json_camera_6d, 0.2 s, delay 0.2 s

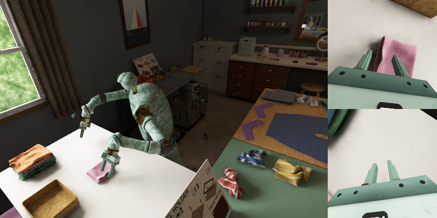R -622 196 1472, -31 91 26, -24 -34 91, 29. L -346 379 1166, -33 94 11, -81 -34 48, 57. Base. Camera 920, -6 -87 -49
{"right": {"position": [-0.622, 0.196, 1.472], "rotation": [-0.918, -0.219, -0.330, -0.244, -0.341, 0.908], "gripper": 0.029}, "left": {"position": [-0.346, 0.379, 1.166], "rotation": [-0.492, -0.065, -0.868, -0.807, -0.340, 0.483], "gripper": 0.057}, "base": [0.000, 0.000, 0.000]}

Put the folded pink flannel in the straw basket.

{"right": {"position": [-0.622, 0.196, 1.472], "rotation": [-0.919, -0.219, -0.329, -0.244, -0.341, 0.908], "gripper": 0.029}, "left": {"position": [-0.346, 0.397, 1.177], "rotation": [-0.492, -0.067, -0.868, -0.806, -0.341, 0.484], "gripper": 0.050}, "base": [0.000, 0.000, 0.000]}
